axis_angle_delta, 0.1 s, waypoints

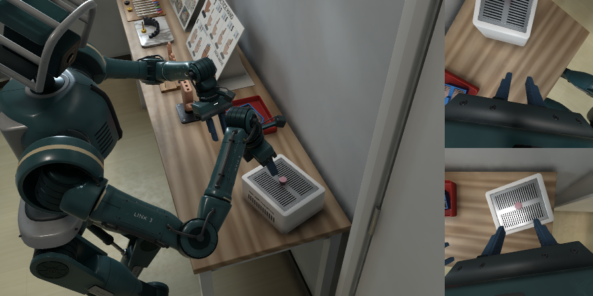R 536 -82 199, 35 13 -93, 36 -93 0, 60. L 438 96 175, 15 -30 -94, -90 -44 0, 30. Base. Camera 296 -940 1095, 10 72 -68, 98 -18 -5

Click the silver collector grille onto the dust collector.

right position: -2.1 -0.6 1.3; rotation: 0.85 -0.49 -0.20 0.5
left position: -0.1 0.1 0.0; rotation: 0.02 -0.38 0.92 0.8
base: 0.0 0.0 0.0
